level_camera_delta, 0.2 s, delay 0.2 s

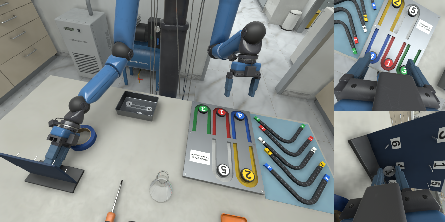R -364 567 211, -24 38 -89, -14 -93 -35, 31. L 329 436 474, 3 90 -44, -100 0 -7, 94. Base. Camera 624, 5 77 64, 100 -6 0

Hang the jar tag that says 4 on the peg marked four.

R499501496500500500515 L500500500
